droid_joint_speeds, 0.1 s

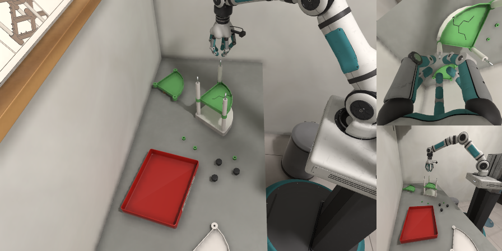R joints 21 41 74 0 65 -51, 663 -230 327, 0 0 -100, 87 50 0, 33, tips 0 -25 147, 23 -7 146, 15 20 147, -14 20 147, -23 -7 146. Torso joints 706. Base. Camera 233 787 1110, 34 -54 -77, -88 -48 -5

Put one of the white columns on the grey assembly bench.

[0.00, 0.07, 0.04, 0.00, -0.12, 0.00, 0.79, 0.000, 0.000, 0.000, 0.000, 0.000, 0.000, 0.000, 0.000, 0.000, 0.000, 0.000, 0.000, 0.000, 0.000, 0.000, -0.001, 0.000, 0.000, 0.00]
